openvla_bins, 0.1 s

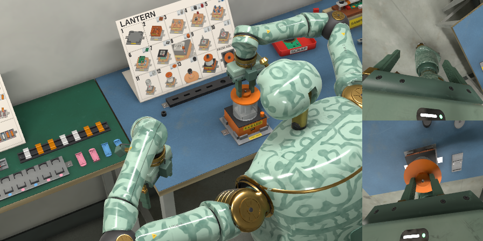R 206 -96 1940, 6 71 70, 90 -34 26, 35. L -63 179 1605, 7 70 71, 45 -65 60, 110. Base. Camera 1471, -7 -71 -71

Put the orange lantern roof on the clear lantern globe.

128 129 130 128 128 128 72 128 128 128 128 128 128 255 128 128 128
